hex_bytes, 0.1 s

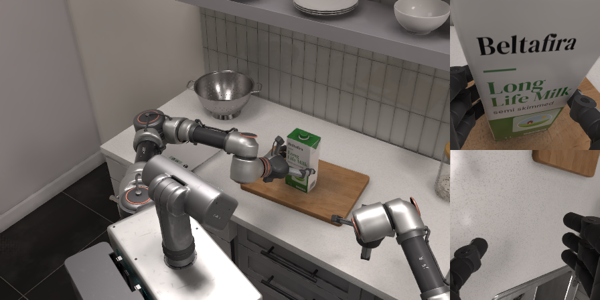R 331 1023 945, 21 79 58, 27 -62 74, 82, tips 0 -51 145, 23 48 147, 0 49 147, -23 49 147. L 179 1029 1262, 74 39 55, 60 0 -80, 85, tips 0 53 145, 23 -51 147, 0 -50 147, -23 -48 147. Base. Camera 1149, -3 61 79, 100 5 0

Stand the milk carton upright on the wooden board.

80080080080080080058E8008008008008008008008008008008008008008008008008008004F48008008008007F07FA8007F07FA8007F17FA800800800
